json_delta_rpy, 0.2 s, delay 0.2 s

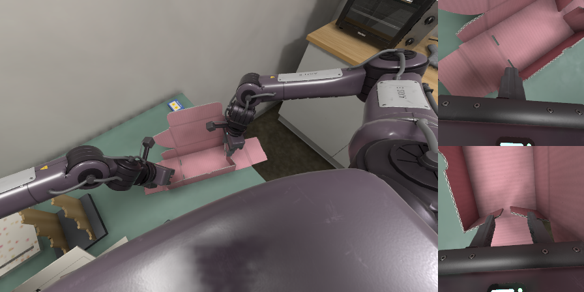R 408 -209 902, 6 15 -99, 98 -20 3, 51. L 393 24 929, 20 -43 -88, -73 -67 16, 0. Base. Head -26 60. Camera 111 -28 1514, 45 -22 -87, -43 -90 0

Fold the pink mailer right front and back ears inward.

{"left": {"position": {"x": -24.1, "y": 10.4, "z": -29.9}, "rotation": {"roll": -0.4, "pitch": 0.2, "yaw": -0.7}}}
